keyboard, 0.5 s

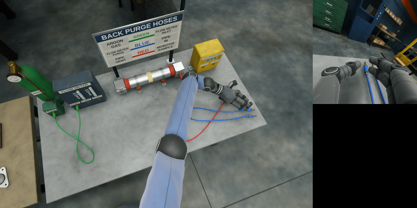R 503 940 400, 90 35 -25, -8 -43 -90, 19, tips 0 -22 176, 15 20 178, -15 21 178. Base. Camera 992, -1 92 38, 100 1 0

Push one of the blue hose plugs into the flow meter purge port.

> d7 f11 s2 e3 l1
